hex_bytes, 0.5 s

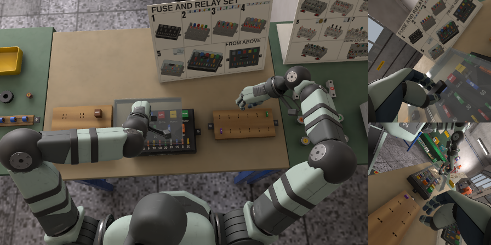R 203 902 348, -8 100 0, -100 -8 -5, 10, tips 12 28 104, 20 50 105, 6 51 105, -9 34 56. L -127 899 307, 0 100 0, 5 0 -100, 12, tips 13 -26 105, 20 -50 106, 5 -50 105, -8 -36 47. Base. Camera 1897, -1 95 31, 100 1 0

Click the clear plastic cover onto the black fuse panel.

800800800800800800DFC8008008008008008008008008008008008009CB8C692F7FE809800FFF800800800800800800800800800800800800800800800
